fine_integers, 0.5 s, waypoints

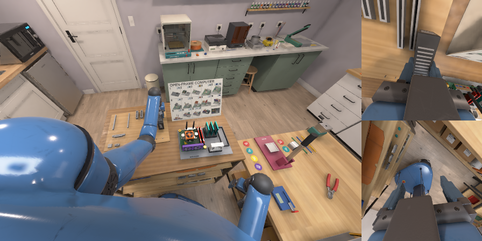R 301 -239 895, 0 0 -100, -26 -97 0, 94. L 597 376 942, 0 0 -100, 51 -86 0, 40. Base. Head 20 52. Camera 103 27 1644, 58 21 -79, 34 -94 0
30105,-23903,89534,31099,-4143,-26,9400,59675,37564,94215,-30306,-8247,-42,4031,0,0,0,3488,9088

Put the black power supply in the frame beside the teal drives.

30000,-23951,89580,31110,-4145,-1,9400,60416,32272,103112,-30271,-8118,-3901,57,4,-41,-5,3466,9089
